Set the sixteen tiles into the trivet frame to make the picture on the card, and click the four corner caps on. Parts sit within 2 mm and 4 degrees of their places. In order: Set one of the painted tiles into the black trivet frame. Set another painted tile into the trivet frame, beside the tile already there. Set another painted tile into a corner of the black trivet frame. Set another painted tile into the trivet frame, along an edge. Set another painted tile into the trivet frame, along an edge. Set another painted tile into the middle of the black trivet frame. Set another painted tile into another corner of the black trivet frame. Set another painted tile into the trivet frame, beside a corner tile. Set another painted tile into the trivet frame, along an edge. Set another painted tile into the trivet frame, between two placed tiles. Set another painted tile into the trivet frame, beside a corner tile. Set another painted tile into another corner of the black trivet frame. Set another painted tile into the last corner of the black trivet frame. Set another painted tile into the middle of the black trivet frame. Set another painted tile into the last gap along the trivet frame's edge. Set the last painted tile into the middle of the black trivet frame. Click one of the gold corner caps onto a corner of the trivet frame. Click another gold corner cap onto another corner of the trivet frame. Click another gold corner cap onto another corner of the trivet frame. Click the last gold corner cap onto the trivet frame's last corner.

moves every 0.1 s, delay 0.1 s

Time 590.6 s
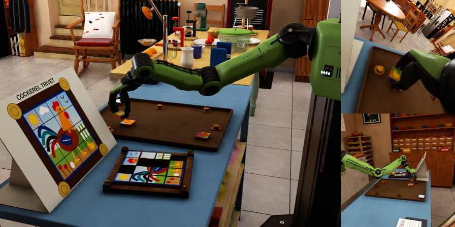C521 R454633587500600500424500565040t515518624i524573625m506573625r490542556e536608605

hold
hold
B498500503
B492500512
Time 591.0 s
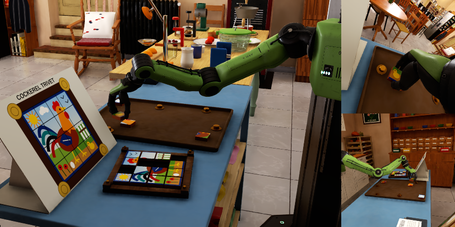C521 R454633586500600500422500563040t515518624i524573625m506573625r490542556e536608604

B484500526
R502498500 B476499541
R502498499 B468498554
B462498563
